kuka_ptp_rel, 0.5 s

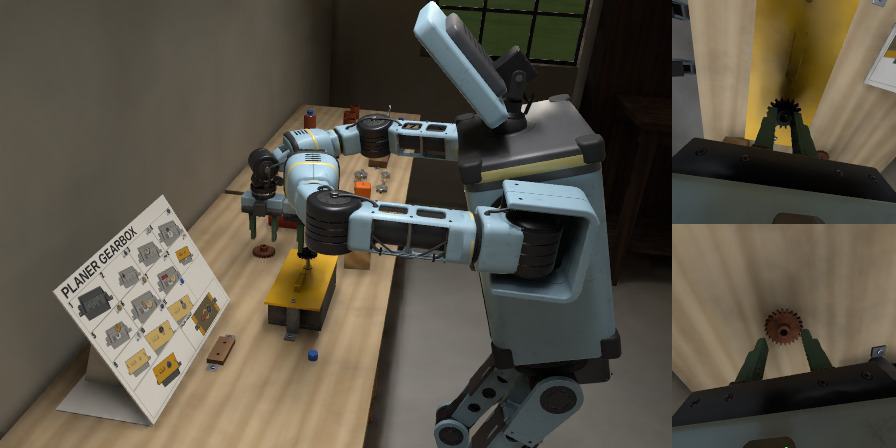R joints 104 22 -103 51 -83 77 -61, 633 -227 57, 0 0 -100, -100 0 0, 47. L joints 108 7 -92 83 90 -89 166, 471 -30 142, 1 0 -100, 100 -1 1, 20. Torso joints 476. Base. Camera 231 1200 815, 13 -89 -44, -99 -16 4

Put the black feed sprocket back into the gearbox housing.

L: PTP_REL {A1 -1.56, A2 -1.64, A3 -0.52, A4 -1.87, A5 -1.24, A6 1.20, A7 0.31}
L: GRIP(0.0)
